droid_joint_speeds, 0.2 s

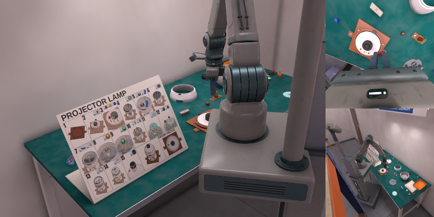R joints 78 29 7 127 -9 24 -61, 184 -372 125, 0 0 -100, -3 -100 0, 12. Torso joints 589. Base. Camera 68 980 790, 21 -85 -48, -98 -22 -5

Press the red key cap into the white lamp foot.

[-0.08, -0.04, 0.04, 0.69, -0.39, -0.60, -0.38, 1.00, 0.000, 0.000, 0.000, 0.00]
